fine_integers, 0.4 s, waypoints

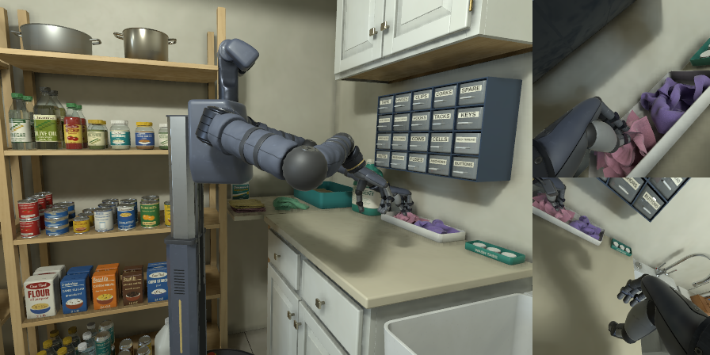R 527 -129 1067, 0 0 -100, 100 7 0, 43, tips 15 18 124, 21 76 125, 4 76 125, -13 76 122, -28 78 109. L 776 258 969, 37 3 -93, -92 -9 -37, 0, tips 15 -36 126, 21 -50 126, 4 -50 127, -13 -47 121, -28 -50 109. Base. Camera 288 -1078 1286, -9 99 -13, 100 10 1
52712,-12884,106749,-21464,-22927,39,4293,1490,1785,12435,2110,7553,12524,407,7603,12508,-1277,7604,12191,-2772,7781,10906,77617,25820,96886,-21070,19070,-3709,0,1506,-3567,12585,2141,-5044,12571,377,-5046,12690,-1287,-4687,12121,-2795,-4950,10926,0,0,0

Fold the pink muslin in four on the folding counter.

52711,-12876,106759,-21467,-22928,39,4312,1499,1768,12435,2105,7607,12519,410,7609,12505,-1273,7610,12188,-2773,7798,10905,75269,24726,99428,-20762,18768,-4123,0,1706,-5567,11785,2041,-3844,12071,477,-4446,12290,-1283,-4667,12111,-2787,-4992,10921,-4,0,-1
